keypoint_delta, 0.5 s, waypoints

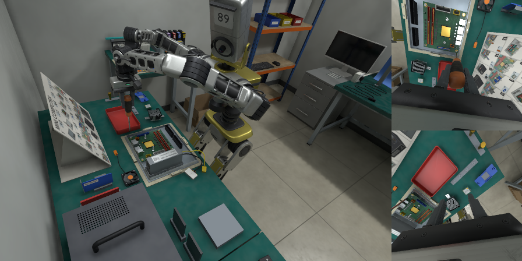R -246 557 1031, 0 100 0, -4 0 100, 52. L -220 552 783, -1 100 0, -86 -1 -51, 28. Base. Camera 777, 8 64 76, 99 -13 0

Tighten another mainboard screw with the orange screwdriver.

R500500500 L500525501509501504492500494 B500500500
